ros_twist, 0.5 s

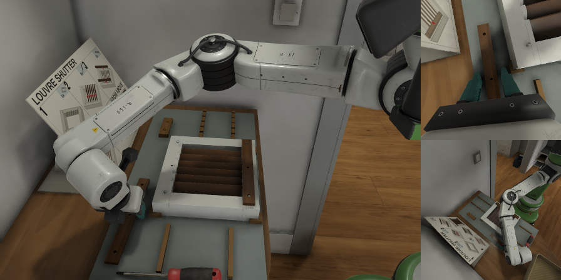R 866 -22 31, -6 -51 -86, -99 12 0, 44. Base. Camera 706 558 617, -3 -83 -56, -100 2 2

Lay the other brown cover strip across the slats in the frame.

twist: {linear: {x: 0.000, y: 0.000, z: -0.001}, angular: {x: 0.00, y: 0.00, z: 0.00}}
gripper: {position: 0.005}
cmd_vel: {linear: {x: 0.000, y: 0.000}, angular: {z: 0.000}}
